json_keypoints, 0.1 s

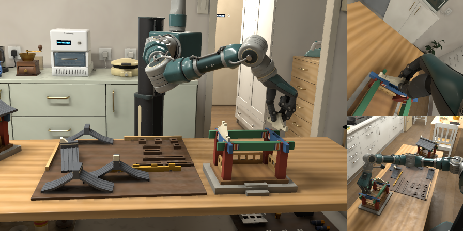R 649 -352 196, -3 1 -100, 74 67 -2, 3, tips 16 37 125, 25 54 126, 7 56 125, -10 43 56, -22 42 51. Base. Camera 1003 -1445 480, -54 81 -25, 83 56 3
{"arm": {"points": [652.7, -352.7, 316.1, 640.1, -359.5, 196.4, 657.3, -344.0, 196.0], "thumb": [15.6, 36.7, 124.6], "index": [24.6, 53.9, 126.1], "middle": [6.8, 55.8, 124.9], "ring": [-9.8, 43.0, 56.0], "little": [-21.9, 42.0, 50.8]}, "base": [0.0, 0.0, 0.000]}

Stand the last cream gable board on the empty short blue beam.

{"arm": {"points": [656.3, -360.0, 305.1, 644.9, -365.7, 185.4, 660.8, -353.5, 185.0], "thumb": [19.1, 51.7, 119.5], "index": [21.7, 43.4, 122.1], "middle": [6.1, 50.2, 122.4], "ring": [-9.9, 43.2, 56.0], "little": [-21.6, 42.0, 50.7]}}
